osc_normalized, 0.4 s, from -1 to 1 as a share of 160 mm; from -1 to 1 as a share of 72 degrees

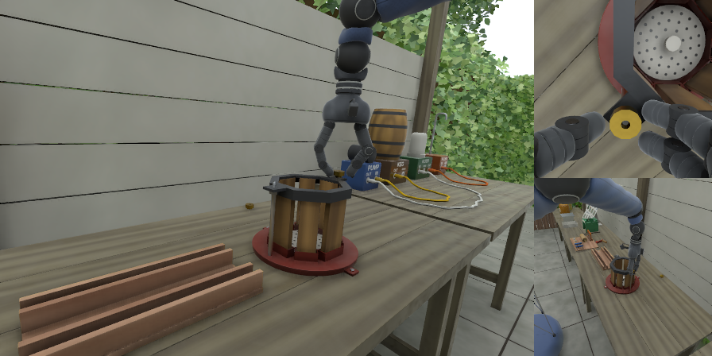R 429 -763 187, 0 0 -100, 99 16 0, 31, tips 0 -28 176, 15 26 178, -15 25 178. Base. Camera 409 -43 297, 27 -94 -20, -96 -29 6

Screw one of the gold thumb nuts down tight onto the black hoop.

[0.012, -0.003, -0.003, 0.001, 0.003, 0.582, 0.59, 0.000, 0.000, 0.000, 0.000, 0.000, 0.000, 0.000, 0.000, 0.000, 0.000, 0.000, 0.000]
